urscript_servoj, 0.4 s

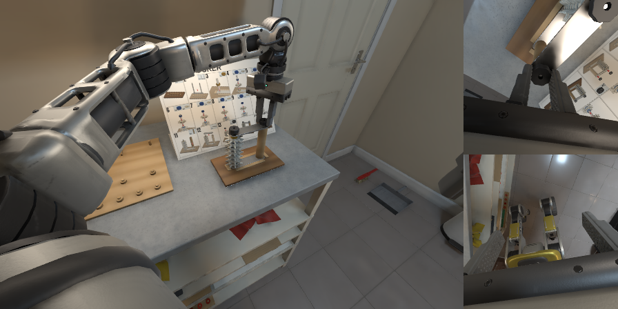R joints 108 35 -66 113 -61 114 -93, 319 -122 288, 0 0 -100, 0 -100 0, 110. L joints 99 36 -89 71 -85 98 -148, 544 235 162, 0 0 -100, 6 100 0, 25. Torso joints 411. Base. Head 35 40. Camera 110 49 414, 63 44 -64, 57 -82 0
servoj([1.8773, 0.6131, -1.1445, 1.9701, -1.0638, 1.9964, -1.6170]) # right
rq_move(0) # right
servoj([1.7325, 0.6350, -1.5512, 1.2372, -1.4856, 1.7169, -2.5916]) # left
rq_move(197) # left
set_torso([0.411])
set_base([0.000, 0.000, 0.0000])
set_head([0.6123, 0.6967])

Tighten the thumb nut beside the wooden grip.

servoj([1.7311, 0.6375, -1.5519, 1.2406, -1.4863, 1.7155, -2.5813]) # left
rq_move(162) # left
set_base([0.000, 0.000, 0.0002])
